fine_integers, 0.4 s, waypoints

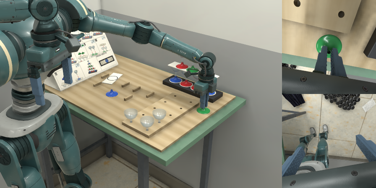R 319 -268 416, 0 0 -100, 0 -100 0, 110. L 565 426 43, 1 0 -100, 36 93 0, 9. Base. Camera 804 -887 807, -33 81 -48, 93 37 -1
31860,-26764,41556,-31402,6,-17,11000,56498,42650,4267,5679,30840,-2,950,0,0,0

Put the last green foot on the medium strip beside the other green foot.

31881,-26749,41525,-31404,6,-12,11000,56505,42640,5867,5690,30844,26,671,0,-1,-1
